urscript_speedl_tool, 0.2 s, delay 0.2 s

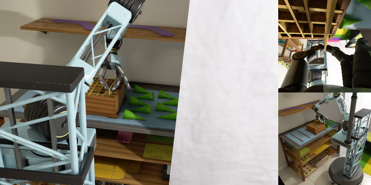R -126 608 1328, 1 79 -61, 99 -7 -8, 0, tips 0 -12 175, 30 103 173, 0 11 177, -30 99 175. Base. Camera 781, 2 43 90, 100 -4 0

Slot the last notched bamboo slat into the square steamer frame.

speedl(in_tool([0.017, 0.005, 0.020, -0.01, 0.02, 0.08]), a=5)
rq_move(255)
set_thumb([0.000, 0.000, 0.000])
set_index([0.000, 0.000, 0.000])
set_middle([0.000, 0.000, 0.000])
set_ring([0.000, 0.000, 0.000])
set_base([0.000, 0.000, 0.00])
